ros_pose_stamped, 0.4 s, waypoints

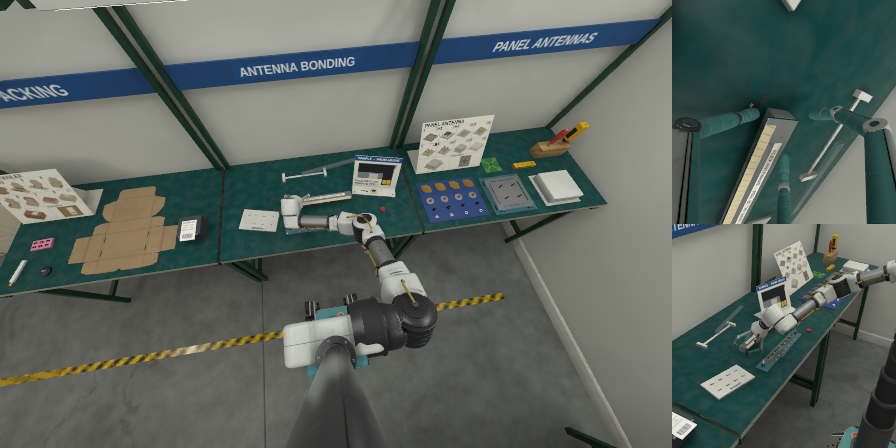R 721 94 36, 56 -8 -82, 82 -10 57, 74, tips 0 -44 200, 38 22 199, -38 22 199. Base. Camera 38 -14 1161, 41 -6 -91, -16 -99 0
pose: {position: {x: 0.7208, y: 0.0937, z: 0.0360}, orientation: {x: 0.714, y: 0.633, z: 0.194, w: 0.225}}
gripper: {position: 0.0744}
thumb: {thumb_x: 0.0000, thumb_y: -0.0439, thumb_z: 0.1999}
index: {index_x: 0.0377, index_y: 0.0219, index_z: 0.1992}
middle: {middle_x: -0.0375, middle_y: 0.0216, middle_z: 0.1993}
base: {forward: 0.0000, left: 0.0000, turn_left: 0.000}

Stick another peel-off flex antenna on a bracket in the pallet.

pose: {position: {x: 0.7206, y: 0.1055, z: 0.0339}, orientation: {x: 0.714, y: 0.633, z: 0.196, w: 0.226}}
gripper: {position: 0.0777}
thumb: {thumb_x: 0.0000, thumb_y: -0.0484, thumb_z: 0.2004}
index: {index_x: 0.0376, index_y: 0.0216, index_z: 0.1993}
middle: {middle_x: -0.0378, middle_y: 0.0217, middle_z: 0.1993}
